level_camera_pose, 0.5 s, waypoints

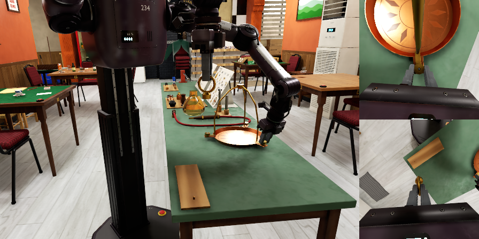R 73 97 685, 0 100 0, 41 0 91, 6. L 375 449 1044, -14 93 34, 92 0 38, 23. Base. Camera 492, -1 31 95, 100 3 0
R518524421500600500541500591006 L594612511486593534592500538023 B500500500

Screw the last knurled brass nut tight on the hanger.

R518524421500600500541500591000 L593612511524593528576500435000
